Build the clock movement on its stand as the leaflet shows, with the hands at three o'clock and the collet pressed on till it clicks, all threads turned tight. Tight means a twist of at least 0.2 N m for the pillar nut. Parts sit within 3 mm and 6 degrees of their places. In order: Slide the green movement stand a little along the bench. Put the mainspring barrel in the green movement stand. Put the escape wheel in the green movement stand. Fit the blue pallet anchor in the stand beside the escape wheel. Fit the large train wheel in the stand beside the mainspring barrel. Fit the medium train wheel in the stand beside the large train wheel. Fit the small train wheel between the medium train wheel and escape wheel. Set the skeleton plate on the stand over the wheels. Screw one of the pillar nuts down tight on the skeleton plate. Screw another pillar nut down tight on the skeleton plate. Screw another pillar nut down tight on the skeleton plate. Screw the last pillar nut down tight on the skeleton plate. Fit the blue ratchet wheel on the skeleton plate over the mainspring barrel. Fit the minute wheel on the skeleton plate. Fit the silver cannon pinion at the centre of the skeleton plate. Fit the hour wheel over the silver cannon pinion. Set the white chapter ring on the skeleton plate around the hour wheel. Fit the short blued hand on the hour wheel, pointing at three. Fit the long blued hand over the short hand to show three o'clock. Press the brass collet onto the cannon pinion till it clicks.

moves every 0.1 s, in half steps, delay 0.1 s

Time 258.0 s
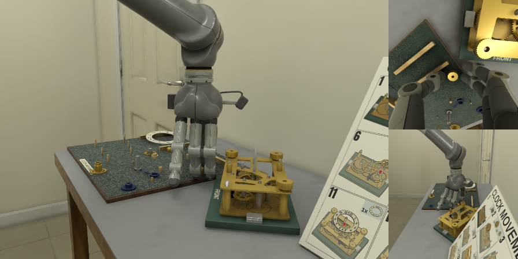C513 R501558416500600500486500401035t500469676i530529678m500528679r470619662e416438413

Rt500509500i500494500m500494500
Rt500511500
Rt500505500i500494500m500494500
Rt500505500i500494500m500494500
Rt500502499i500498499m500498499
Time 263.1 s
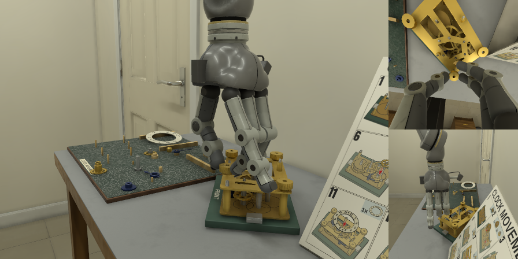C513 R511540369501600496563496423020t500479676i530515676m500522678r470603674e437408391

R500512500
R500510498
hold
R500506498
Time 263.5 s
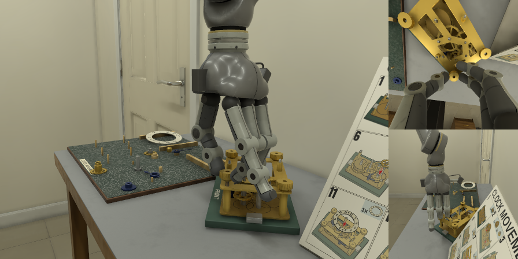C513 R511542369501600496563496423020t500479676i530515676m500522678r470603674e438409392

hold
hold
hold
hold
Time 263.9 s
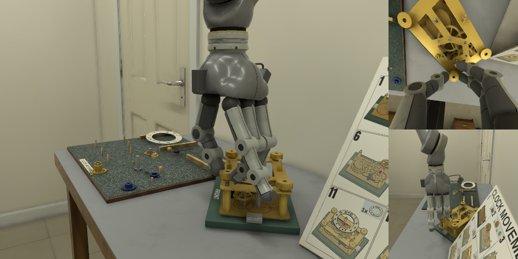C513 R511543369501600497563496423019t500479676i530515676m500522678r470603674e438409392

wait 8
R498502498
R498498498
R500494498
R500492498
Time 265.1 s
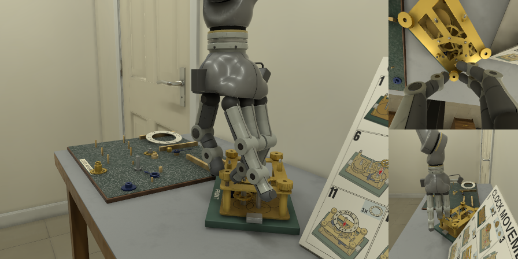C513 R511542369501600496563496423020t500479676i530515676m500522678r470603674e438409392

hold
R500498500
hold
hold
hold
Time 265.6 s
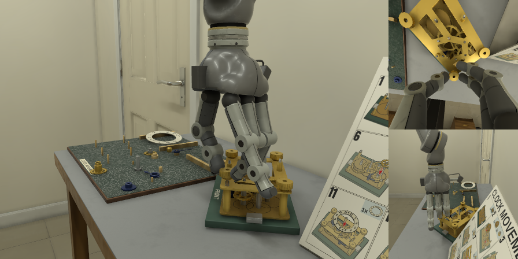C513 R511541369501600496563496423020t500479676i530515676m500522678r470603674e437409391

R500494500
R500488500
hold
hold
hold
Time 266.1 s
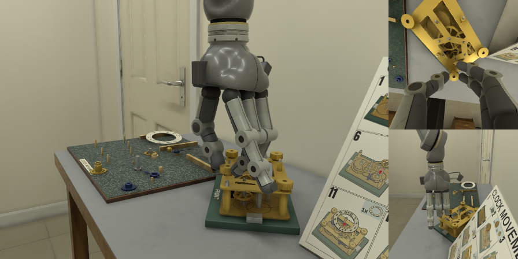C513 R511540369501600496563496423020t500479676i530515676m500522678r470603674e437408391

hold
hold
R500498500
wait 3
R500504498502500500500
R501510496504500499500
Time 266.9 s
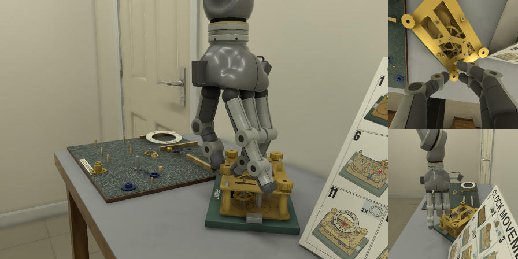C513 R511540369501600497563496423020t500479676i530515676m500522678r470603674e437408391

R501512496
R500510498
R500510500
R500510500
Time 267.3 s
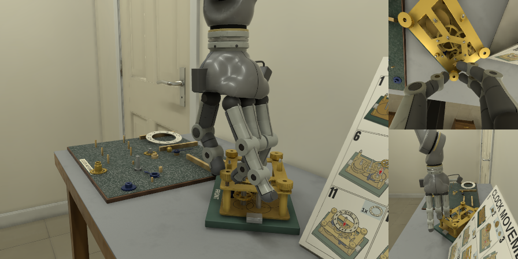C513 R512542368502600498563497423020t500479676i530515676m500522678r470603674e438408390

hold
hold
hold
Rt500508498i500499500
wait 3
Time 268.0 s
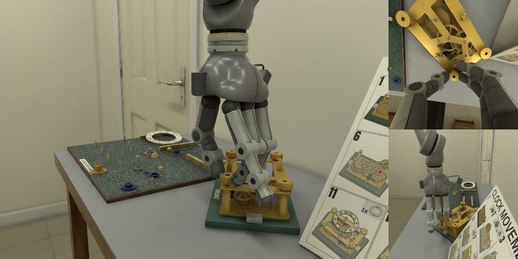C513 R511543368502600498563498423020t500479676i530514676m500523679r470603674e439409391

R502502498t500505498m500492498r500504497
R505504495t500502499m500497499r500502499
R511504486502500502500t500499500i500501500m500501500r500501500
R521504478503500505500t500499500i500503500m500503500
R533504486t500499499i500504500m500505500
R538504504t500501499i500505500m500505500r500499500e517524508
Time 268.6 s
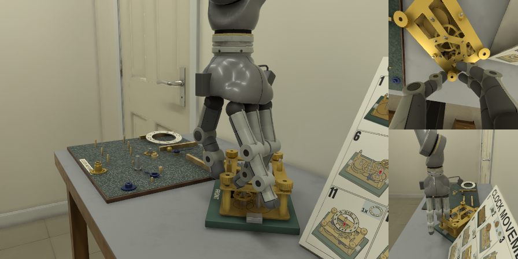C513 R513543367500600500564500423027t500472678i530515676m500523678r470602674e443409389

R508504528i500505501m500501500r500504498
R470502545t500505498r500505497
R456500524r500507496
R459504492t500501499i500490497
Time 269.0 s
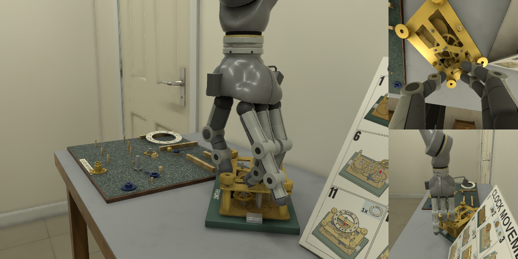C513 R515543372500600500563500422030t500472677i530531679m500526678r470605672e441411391

R457506479502500502500i500483496
R460504475t500499500i500492498m500495499
R493500464i500499500m500493499
R529502451m500493499
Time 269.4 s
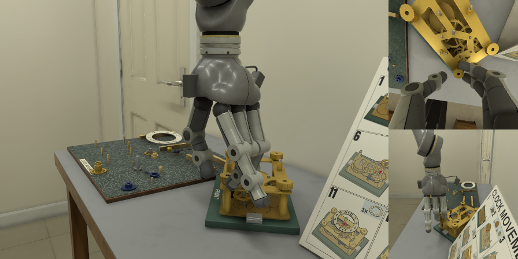C513 R507544368501600500563499422033t500473676i530522677m500530679r470610669e438407390

R538502473m500497499
R532500511i500501500m500500499r500507495
R539498528t500504499m500501500e509524516
R543502529t500508498
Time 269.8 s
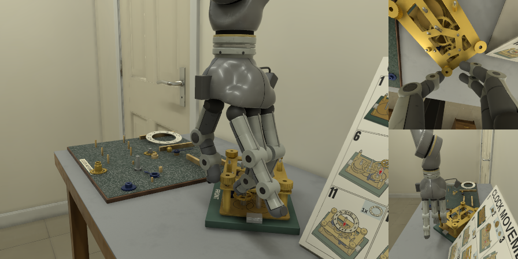C513 R512544364499600500564501423033t500467677i530522677m500524678r470611668e444409388

R511502537t500510498
R471498543t500510498
R457498522t500504500r500503498
R460502494t500499500
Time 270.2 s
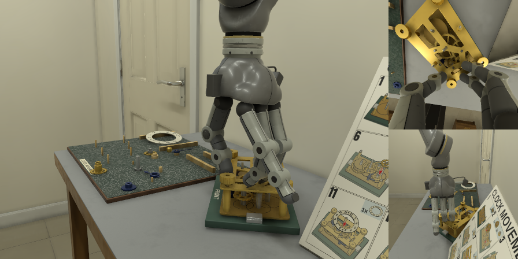C513 R515544371500600500563500422027t500474675i530531679m500525678r470616665e441411391

R459506479i500484497
R460504475i500493499m500494499
R491500463i500499500m500493498
R529500451m500493498
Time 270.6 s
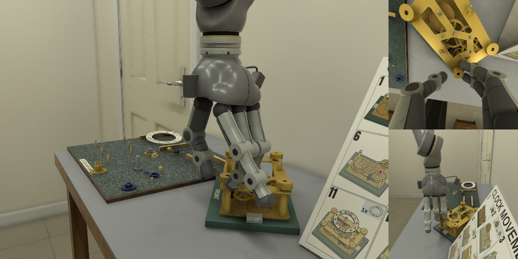C513 R507544368501600500563500422032t500474676i530523678m500529679r470617664e438407390

R540502474m500497499e532516494
R534500513m500500501r500505496e512522511
R539498530m500501500
R543502529t500508499i500501500m500501500
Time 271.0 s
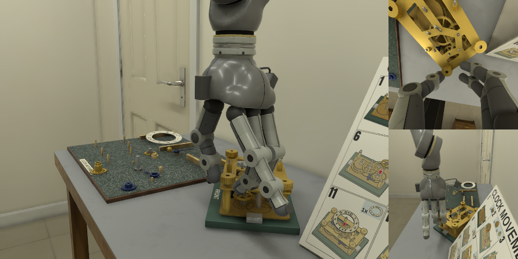C513 R513544365499600500564501423033t500467677i530523678m500524678r470619662e444410389

R511502535t500509499
R470498545t500509498
R456498524t500504499r500501499
R461502492t500499500i500491498
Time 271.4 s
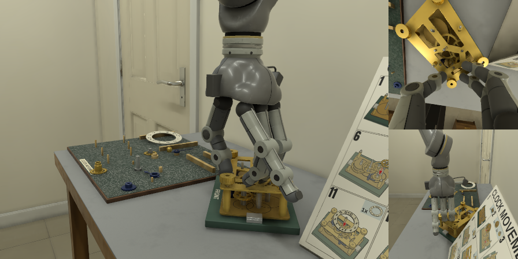C513 R515544372500600500563500422026t500474676i530532679m500524678r470621660e441411391

R460506477i500484497
R461504473i500492498m500494499
R493500464i500498500m500492499
R528500453m500493499e538508485
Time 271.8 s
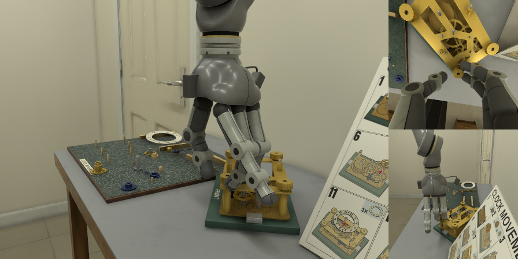C513 R507544368501600500563500422031t500474676i530524678m500529679r470620661e438407390

R540500476i500499500m500498499
R534500513m500501500r500504497
R541498529t500504499i500501500
R543500527t500508498
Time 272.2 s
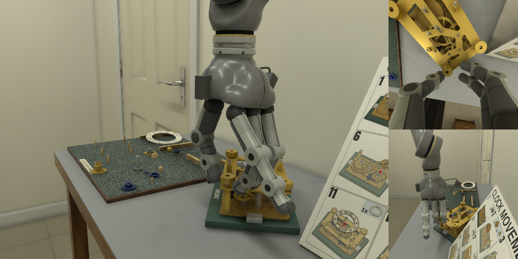C513 R512544364499600500564501423032t500467677i530523678m500523678r470621661e443409388

R511500535t500509498
R471500543t500509498
R456500524t500504499
R461502492t500499500i500492498
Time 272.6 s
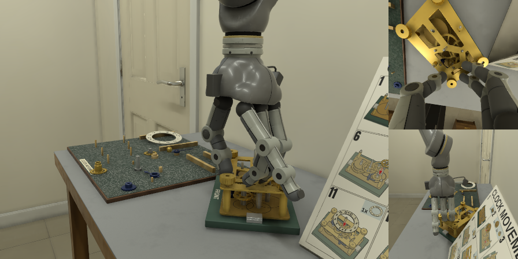C513 R515544372500600500563500422026t500474676i530532679m500524678r470623658e441411391

R459506479i500485497
R460504475i500492499m500494499e489486494
R491500463i500498500m500492498e513496488
R528500453m500493498e538506483
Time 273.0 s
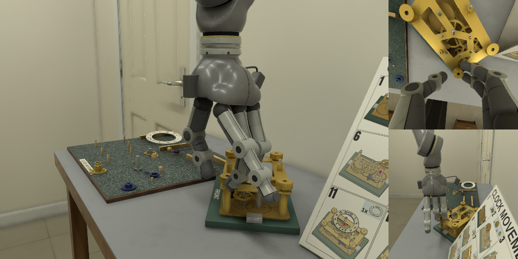C513 R507544368501600500563500422032t500474675i530524678m500529679r470624658e438407390

R540500474m500498499
R534500511m500501500r500501499
R541498531t500504500
R545500530t500508499
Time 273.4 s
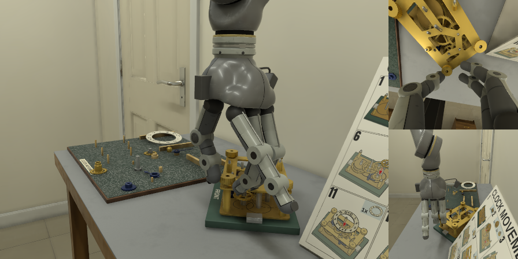C513 R512544364499600500564501423032t500467677i530524678m500523678r470624658e443409388

R511500535t500510498
R470498545t500509498
R456498524t500504499
R461504492t500499500
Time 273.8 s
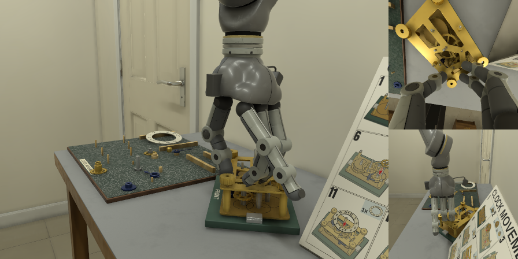C513 R515544372500600500563500422026t500475676i530532680m500524678r470624657e441411391

R460506477i500485497m500499500
R460504475i500492498e489488494
R491500465i500499500m500493499e512496490
R528500453m500493499e540506484
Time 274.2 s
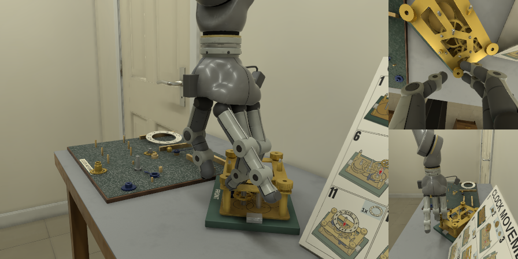C513 R507544368501600500563500422031t500474676i530524678m500529679r470624657e438407390

R540502474m500497499
R534500511m500500499
R541498531m500501500
R543502529t500508499
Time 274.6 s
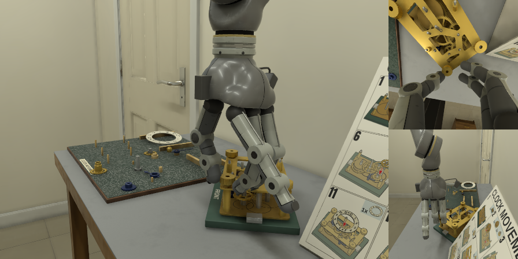C513 R512544364499600500564501423032t500467677i530524678m500523677r470624657e443409389

R511502535t500509498
R473498543t500509498
R456498524t500504499
R461504492t500499500i500492498
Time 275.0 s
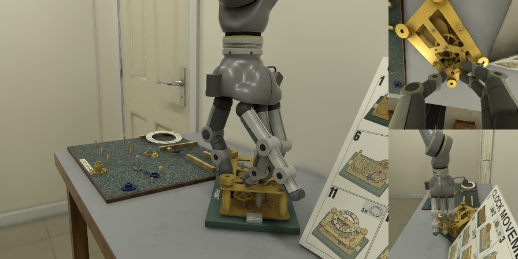C513 R514543372501600500563499422025t500475675i530536680m500524678r470624657e440410392

R459506479i500485497
R460504477i500492498
R485500483i500498500m500493499e503496495
R516500481m500492498e517510497
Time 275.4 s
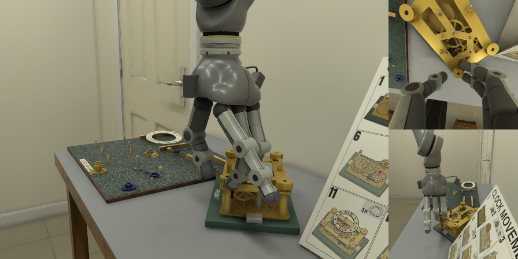C513 R507544368501600500563500422031t500474676i530524678m500529679r470624657e438407390

R519500486
R509498494m500499500
Rm500502501
Ri500501500
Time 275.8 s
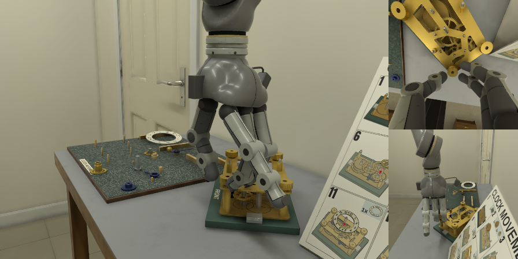C513 R510544366500600500563500422025t500474676i530524678m500522677r470625657e440408390

hold
hold
R506500483
R512500470
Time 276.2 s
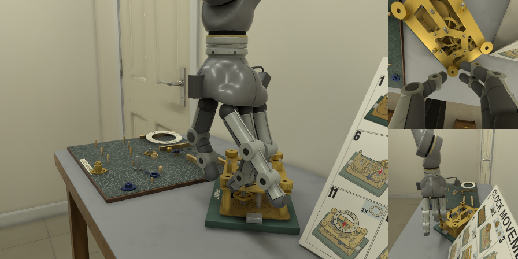C513 R510544366500600500563500422027t500474676i530524678m500524678r470625657e440408390

R520500490
R527500518
R539500527t500505499
R544500525t500508499
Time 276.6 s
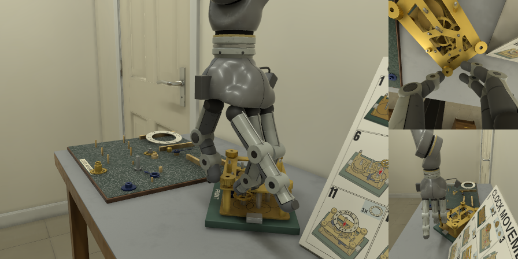C513 R512544364499600500564501423033t500467677i530525678m500524678r470625657e443409389

R510500533t500510498
R470498545t500510498
R456498524t500504499
R461504492t500499500i500491498
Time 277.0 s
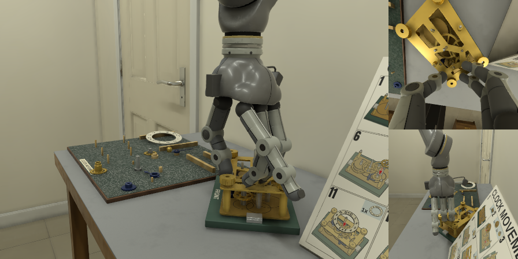C513 R515544372500600500563500422026t500475676i530532680m500524678r470625657e441411391

R460506477i500484496
R461504473i500491498m500494498
R491500463i500498500m500492498e515496489
R528500453t500499500i500500501m500493498e537510487
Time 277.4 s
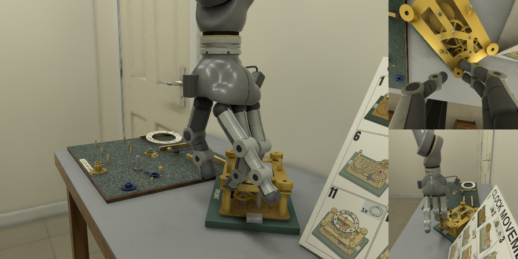C513 R507544368501600500563500423029t500474676i530525678m500527679r470625657e439407389

R540502474m500498499
R534500511m500501500
R541498529
R543502529t500507499
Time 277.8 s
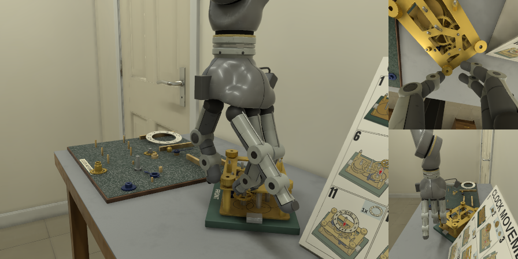C513 R512544364499600500564501423032t500467677i530524678m500523677r470625657e443409389

R511502535t500509498
R471500543t500509498
R456498524t500504499
R460504494t500500501i500492498
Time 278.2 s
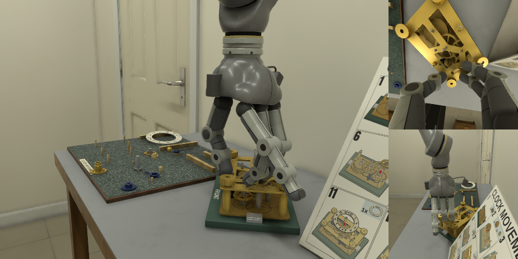C513 R515544371500600500563500422026t500474676i530531680m500524678r470625657e441411391

R459504479t500498500i500485496
R460502475m500494499
R491500463t500499500i500499500m500492499e515496489
R529502451m500492499e538508485
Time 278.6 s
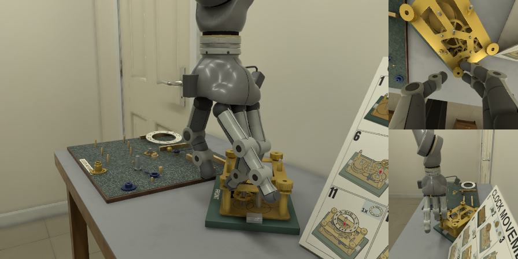C513 R507544368501600500563500422032t500474676i530524678m500529679r470625657e438407390

R540502474i500499500m500497500e532514492
R534498513m500501500
R541498531
R545502530t500507499
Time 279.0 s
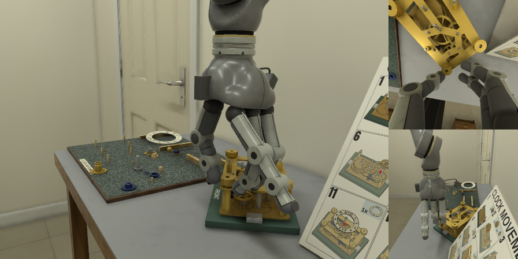C513 R512544364499600500564501423032t500467677i530524678m500523678r470625657e443409389

R511502535t500509498
R470498545t500509498
R456498524t500504499
R460504494t500500499
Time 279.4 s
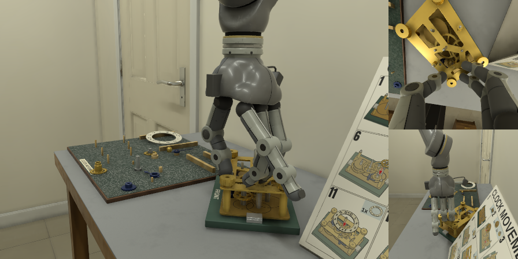C513 R515544371500600500563500422027t500474676i530532680m500524678r470625657e441411391

R459506479t500498501i500485497
R460504475t500498500i500493498m500494499
R491500463i500499500m500492499e515496489
R529500451m500492498e538508485
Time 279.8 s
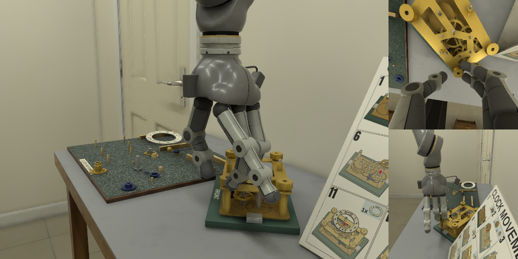C513 R507544368501600500563500422032t500474676i530524678m500529679r470625657e438407390

R540502474i500499500m500497499
R534500513m500501500
R541498531t500504500
R545502530t500507499
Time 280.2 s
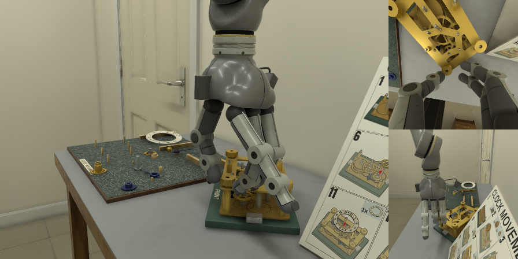C513 R512544364499600500564501423032t500467677i530524678m500523678r470625657e443409388

R511504535t500509499
R470500545t500509498
R456498524t500504499
R458502493t500499500
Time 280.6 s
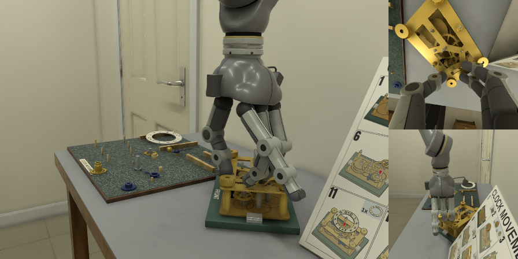C513 R515544371500600500563500422026t500474676i530531680m500524678r470625657e441411391

R459504479i500484496e487484495
R459504473i500491497m500495499e489486494
R491502463i500498499m500492498e515494487
R530500453m500493498e539504481
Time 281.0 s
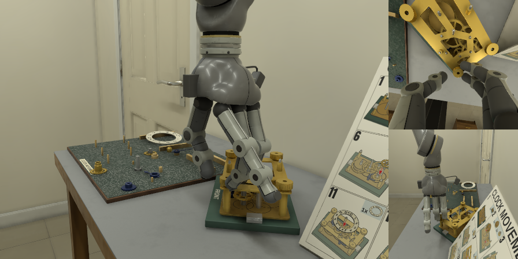C513 R507544368501600500563500423030t500474676i530525678m500527679r470625657e439407390

R540500476m500497499e535514491
R532500513i500501500m500500501
R539500528t500505499i500501501m500501501
R545502530
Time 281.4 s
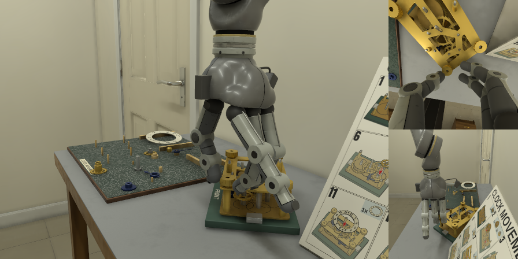C513 R512544364499600500564501423032t500468677i530524677m500523678r470625657e443409389

R515502536t500509498m500501500
R472500545t500509498
R454498523t500505499i500499500
R459502492t500500501i500492498
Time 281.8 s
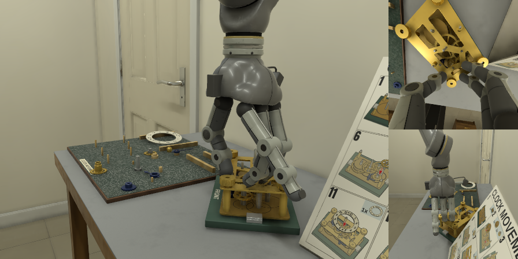C513 R515544372500600500563500422026t500474676i530532680m500524678r470625657e441411391

R462504478t500498500i500484496
R460504477i500493498m500494499
R485500483i500499500m500492498e503496496
R518500481t500499500m500492498e519508498
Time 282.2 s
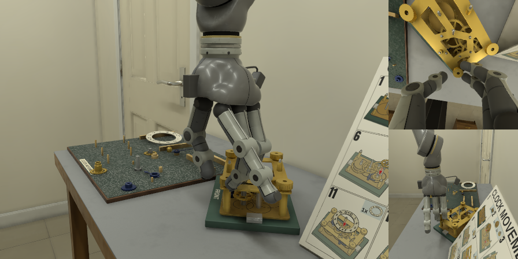C513 R507544368500600500563500422031t500474676i530524678m500529679r470625657e438407390

R520500484m500493498
Rm500499500
Rm500502500
Rm500502501
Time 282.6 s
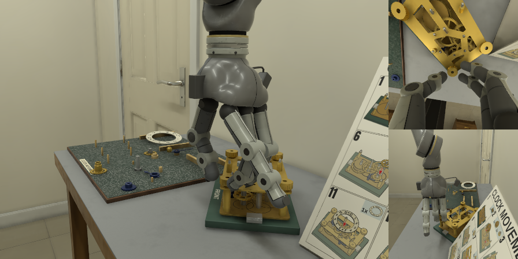C513 R510544366500600500563500422025t500474676i530524678m500522677r470625657e441408390

hold
R500500498
hold
hold
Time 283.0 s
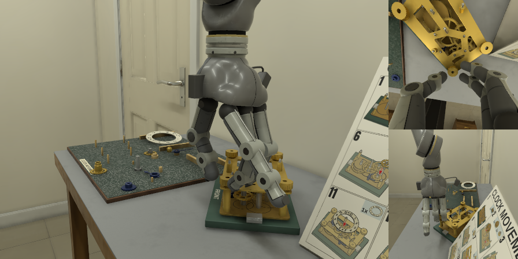C513 R510544366500600500563500422027t500474676i530524678m500524678r470625657e441408390

hold
R500502500t500504500i500495500m500495500
hold
R500502500t500504500i500495500m500494500
Rt500504500i500495500m500494500
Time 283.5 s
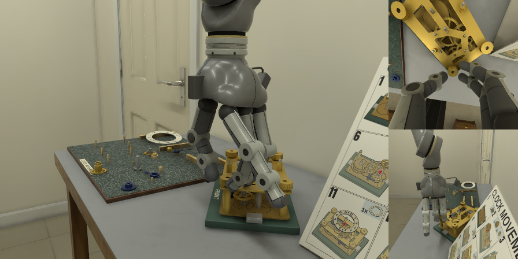C513 R510544366500600500563500422021t500476676i530521678m500521678r470625657e441408390

Rt500504500i500495500m500494500
Rt500499500i500495500m500494500
Rt500499500i500495500m500499499
Ri500495500m500500499
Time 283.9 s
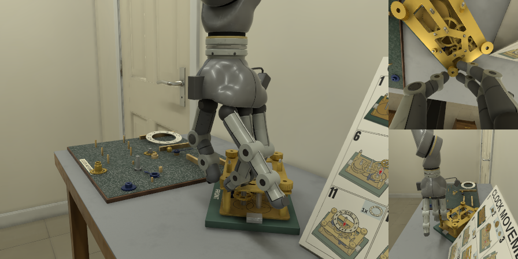C513 R510544366500600500563500422014t500478676i530515678m500516679r470625657e441408390

Ri500495500
Ri500495500
Rt500504499i500497499m500496499
Rt500513495i500491495m500489496r500494505
